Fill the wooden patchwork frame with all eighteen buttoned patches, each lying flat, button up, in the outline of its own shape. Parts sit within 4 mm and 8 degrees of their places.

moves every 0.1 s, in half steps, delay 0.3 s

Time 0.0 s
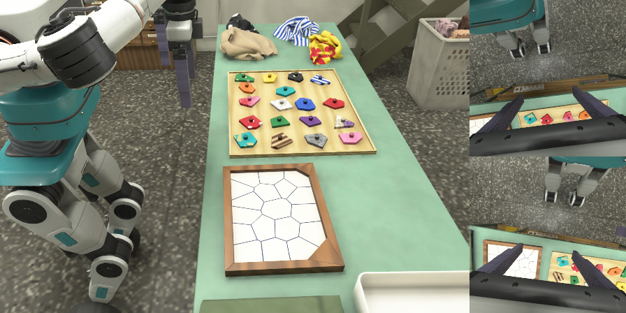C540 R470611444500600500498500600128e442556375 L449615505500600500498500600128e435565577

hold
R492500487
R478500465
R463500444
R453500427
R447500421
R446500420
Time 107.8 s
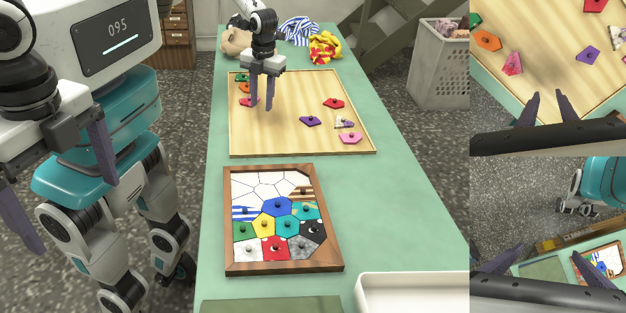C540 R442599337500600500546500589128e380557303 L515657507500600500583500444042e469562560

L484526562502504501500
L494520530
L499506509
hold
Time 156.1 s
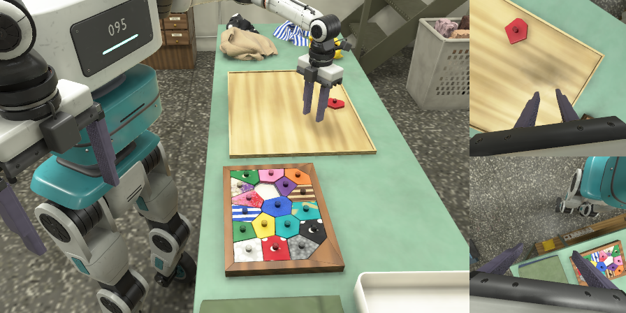C540 R442599337500600500546500589128e380557303 L561657490500600500563500422042e505577539

L560500587501486498500
L560502587501486498500
L557508583503488499500
L547518566503490499500
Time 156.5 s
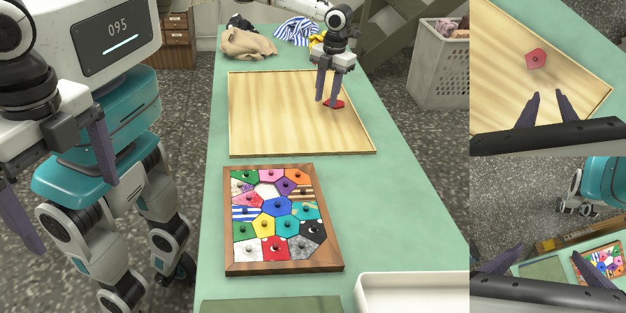C540 R442599337500600500546500589128e380557303 L573657507500600499570500429042e506578538

L533526544501492498500e519504476
L517520521e509502487
L507506507
hold
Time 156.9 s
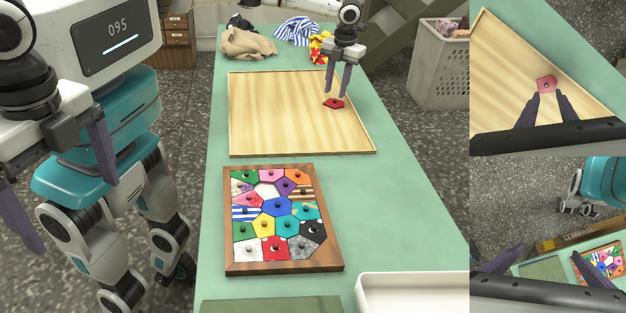C540 R442599337500600500546500589128e380557303 L582661522499600499576500434042e510579533

hold
L500516500
L500530500501500498488
L501532498
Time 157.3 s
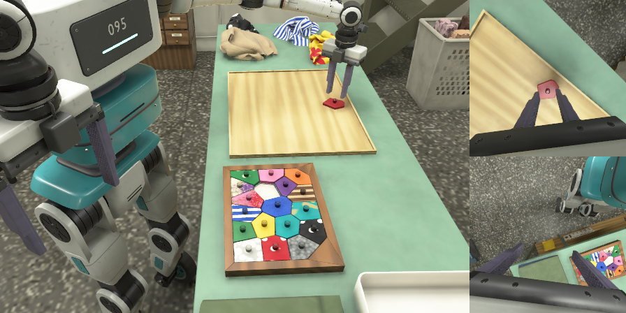C540 R442599337500600500546500589128e380557303 L583662523500600500576500435042e510580532

L501526498500500500500
L500514500
L500504500
hold
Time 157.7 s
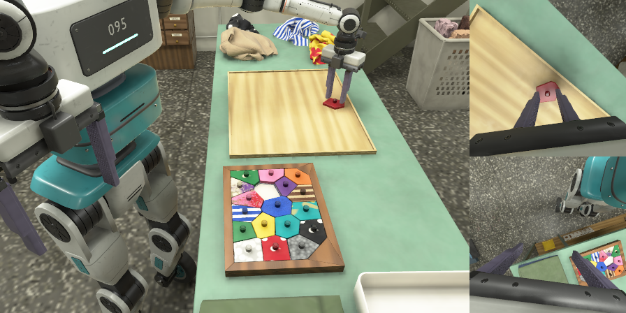C540 R442599337500600500546500589128e380557303 L583668523500600500576500435030e511582531

L500500500500500500470
hold
hold
hold
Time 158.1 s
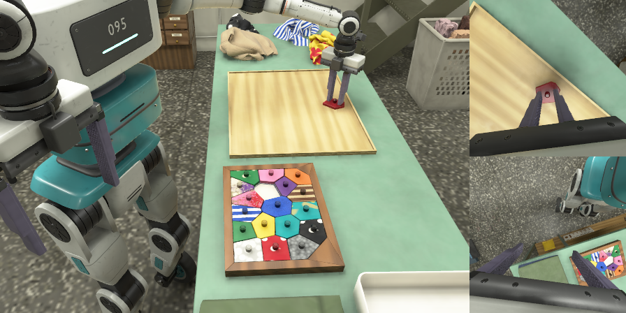C540 R442599337500600500546500589128e380557303 L583668523500600500576500435014e511582531

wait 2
L498470496500498500500
L492442487500492500500
L472434459500468500500
L451446423499446502500
L438468402499432502500
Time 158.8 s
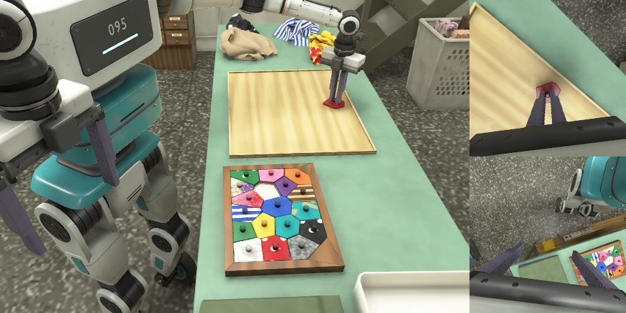C540 R442599337500600500546500589128e380557303 L583662521501600500577500437013e510580533

L433488396499424502500
L431500392499422502500e499498502
L431502392499422502500e508500491
L432502391498424503500e514508483
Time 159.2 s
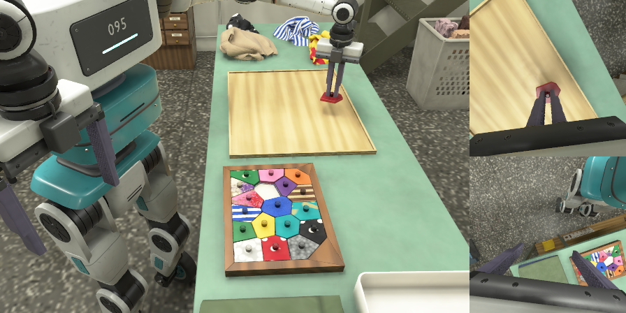C540 R442599337500600500546500589128e380557303 L573654505501600500596499472013e505577539

L432502391498424503500e520514475
L432502391499422502500e525514466
L431502392499422502500
L433500392499422502500
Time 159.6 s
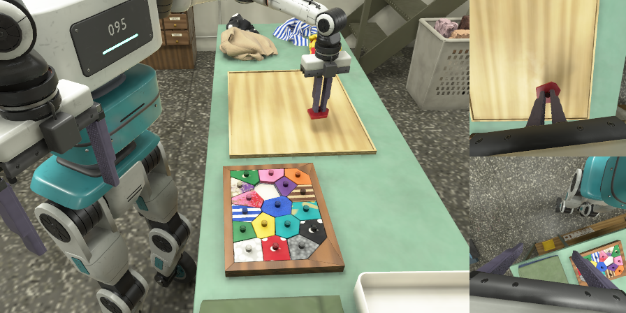C540 R442599337500600500546500589128e380557303 L558654481501600500595499530013e508578536

L432500393499422502500
L432500393499422502500
L432500393499422502500
L432502393500422500500e530524414
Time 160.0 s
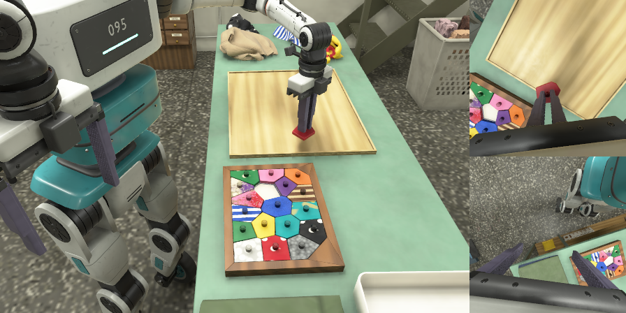C540 R442599337500600500546500589128e380557303 L541655455500600501557499582013e515583525

L432504393500424500500
L436512396498426499500
L442524405497430501500
L459538436497452501500
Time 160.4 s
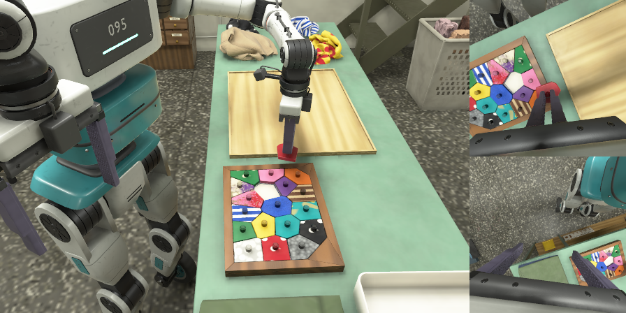C540 R442599337500600500546500589128e380557303 L528655434500600501510499600013e521589506

L480544469498476499500
L492530490
L499510497499498502500
hold
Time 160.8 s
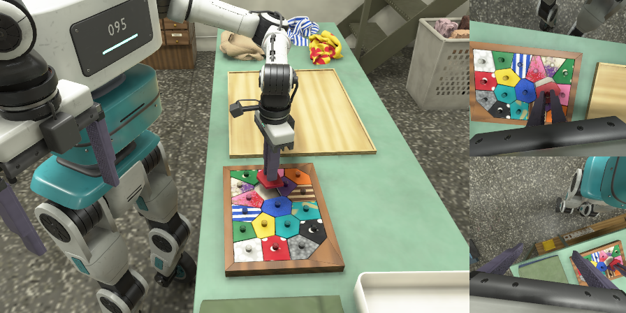C540 R442599337500600500546500589128e380557303 L518661417500600501468499595013e521597491

L500498500500500500500
hold
hold
hold
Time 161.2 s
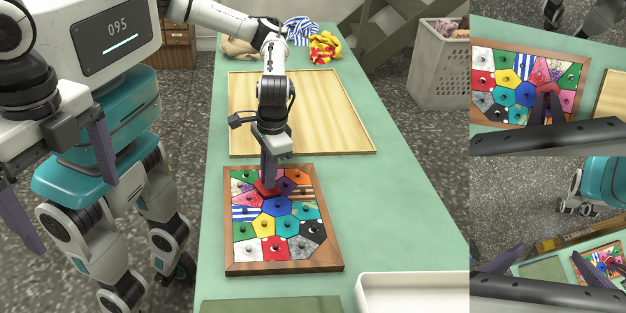C540 R442599337500600500546500589128e380557303 L517664416499600500466500594013e521597491

L502504501
L501506503
L499510502
L500512500
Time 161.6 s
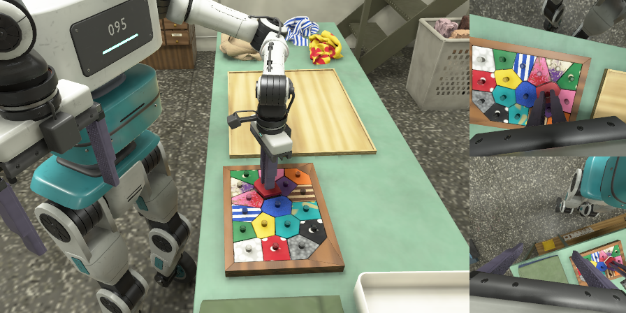C540 R442599337500600500546500589128e380557303 L517664416500600500466500594013e521597491

L500512500
L500512500
hold
hold
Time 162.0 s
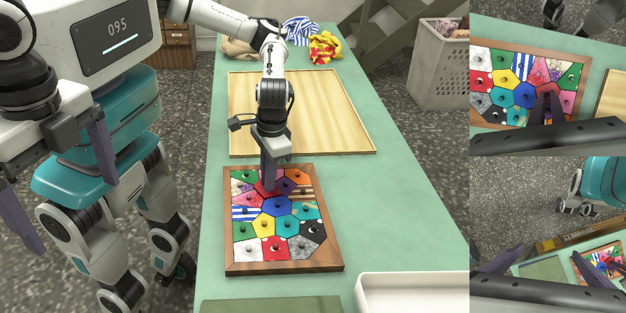C540 R442599337500600500546500589128e380557303 L517666416500600500466500594013e520598492

hold
L500502500500500500519
hold
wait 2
L500500500
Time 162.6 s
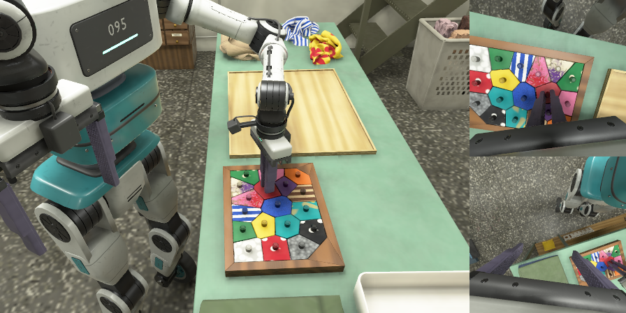C540 R442599337500600500546500589128e380557303 L517667416500600500466500594016e520599492

hold
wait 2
L500474500
L501446503500500500540e512472501
L502424511500500500540
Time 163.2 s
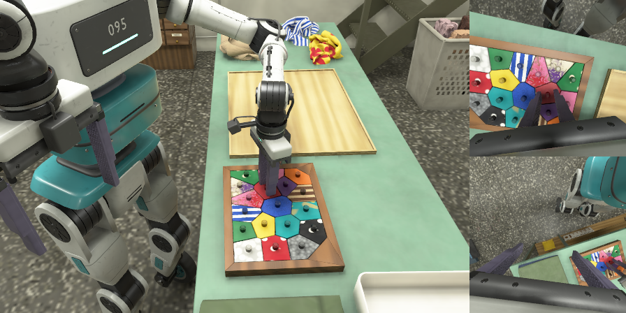C540 R442599337500600500546500589128e380557303 L517667416500600500466500594032e520599492

L506414523500500500540
L512420542500500500540
L517436565502500501540
L521460582502500501530
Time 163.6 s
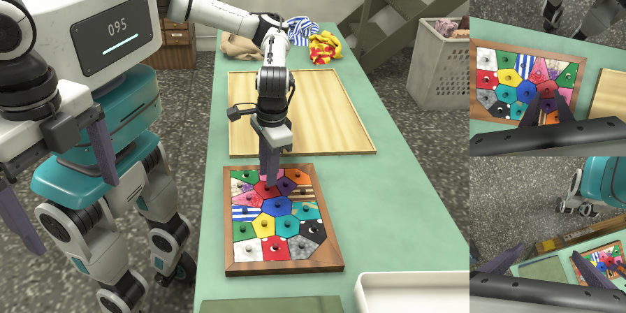C540 R442599337500600500546500589128e380557303 L518652419500600499466501594032e523592494

L525482592
L525494595
L525500595
L525500595
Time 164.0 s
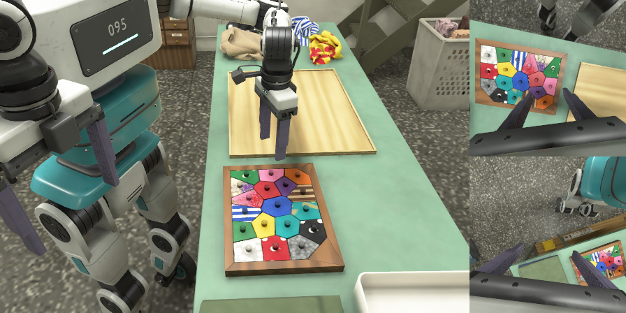C540 R442599337500600500546500589128e380557303 L522642433500600499466501594080e521586510

L524500593
L523500581
L516502562
L509500533
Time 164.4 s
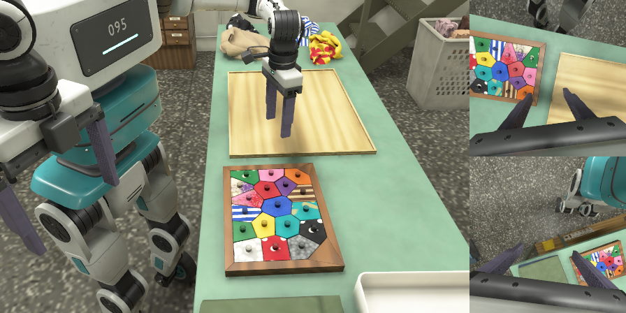C540 R442599337500600500546500589128e380557303 L528642456500600499466501594080e512582530

L503500509
hold
hold
hold
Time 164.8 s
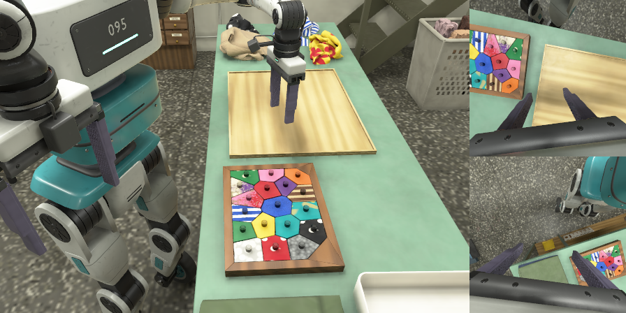C540 R442599337500600500546500589128e380557303 L530642465500600500466500594080e507579537

hold
L500500500
hold
hold
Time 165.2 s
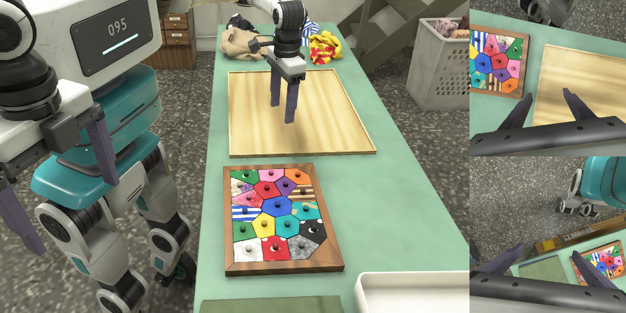C540 R442599337500600500546500589128e380557303 L530642465500600500466500594080e507579536

hold
hold
hold
hold
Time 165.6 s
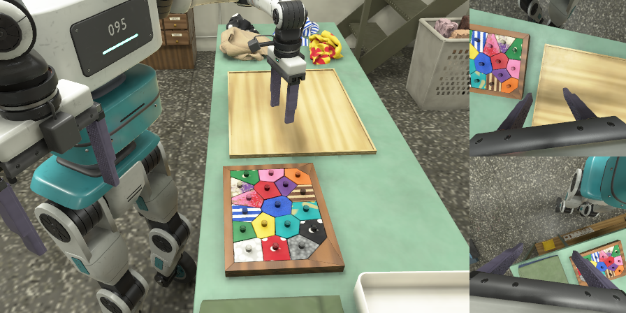C540 R442599337500600500546500589128e380557303 L530642465500600500466500594080e507579536

hold
hold
hold
hold
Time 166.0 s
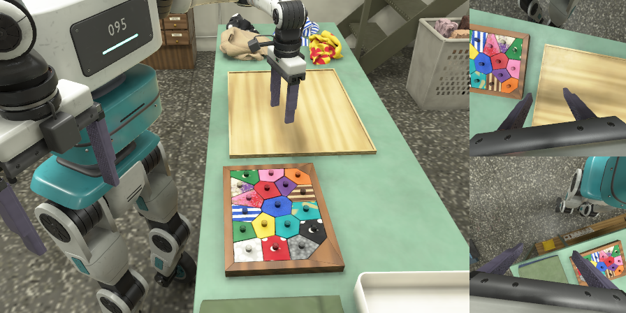C540 R442599337500600500546500589128e380557303 L530642465500600500466500594080e507579536

done
